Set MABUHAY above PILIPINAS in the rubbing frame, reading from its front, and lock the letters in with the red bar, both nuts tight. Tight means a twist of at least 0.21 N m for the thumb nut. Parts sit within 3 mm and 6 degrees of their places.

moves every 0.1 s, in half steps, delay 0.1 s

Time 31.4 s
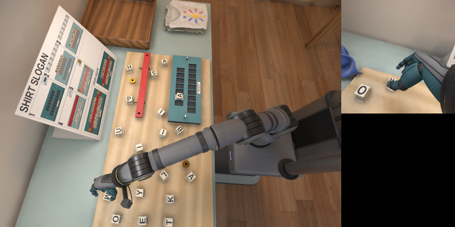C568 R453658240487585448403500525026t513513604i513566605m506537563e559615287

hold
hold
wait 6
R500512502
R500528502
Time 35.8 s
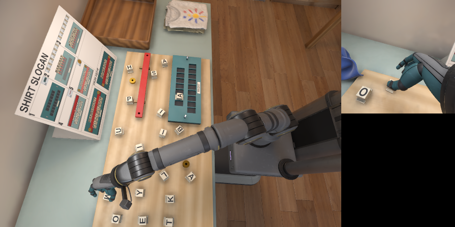C568 R453657240487585448403500525026t513513604i513566605m506537563e559615287

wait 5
R500512502
R500528502
R500540502
R500538502
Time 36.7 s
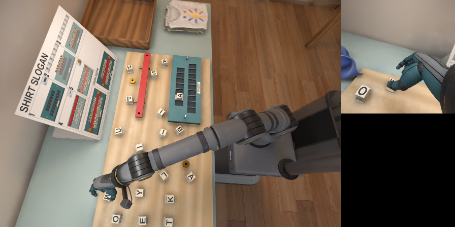C568 R453660240487585448403500525026t513513604i513566605m506537563e559615287

R500524502
R500512502
hold
hold
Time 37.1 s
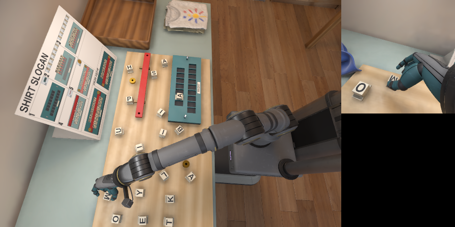C568 R453665240487585448403500525026t513513604i513566605m506537563e559616287

hold
R500470500
R500444500
R500446502
hold
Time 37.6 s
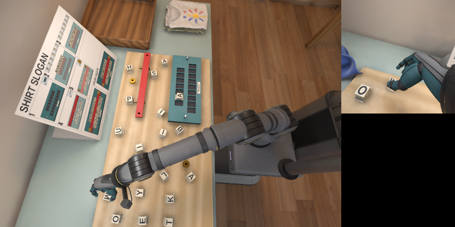C568 R453658240487585448403500525026t513513604i513566605m506537563e559615287

R500492502
hold
hold
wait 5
R500514502
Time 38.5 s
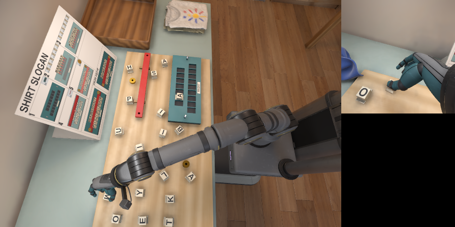C568 R453657240487585448403500525026t513513604i513566605m506537563e559615287

R500528502
R500540502
R500538502
R500526502
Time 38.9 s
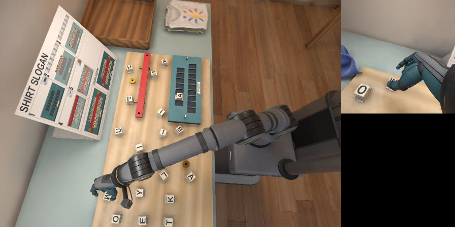C568 R453662240487585448403500525026t513513604i513566605m506537563e559616287

hold
hold
hold
R500470502
R500444500
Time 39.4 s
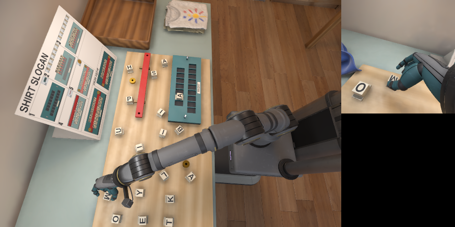C568 R453665240487585448403500525026t513513604i513566605m506537563e559616287

R500446502
hold
R500492502
hold
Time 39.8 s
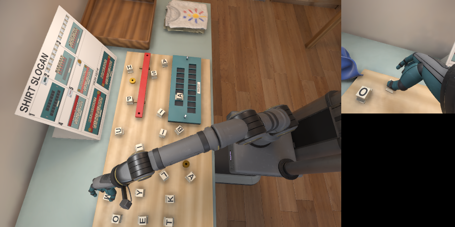C568 R453657240487585448403500525026t513513604i513566605m506537563e559615287

hold
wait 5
R500514502
R500528502
R500540502
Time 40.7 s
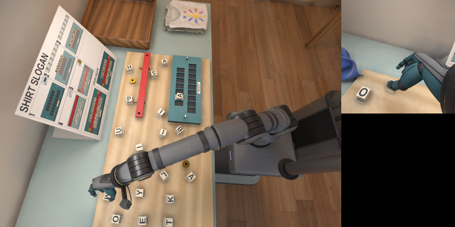C568 R453659240487585448403500525026t513513604i513566605m506537563e559615287

R500538502
R500526502
hold
hold
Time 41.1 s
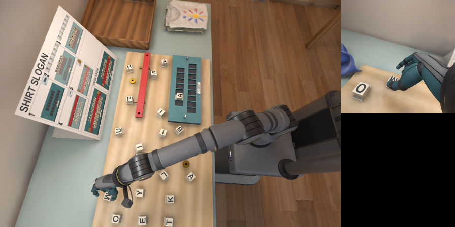C568 R453665240487585448403500525026t513513604i513566605m506537563e559616287

hold
R500470500
R500446500
R500446502
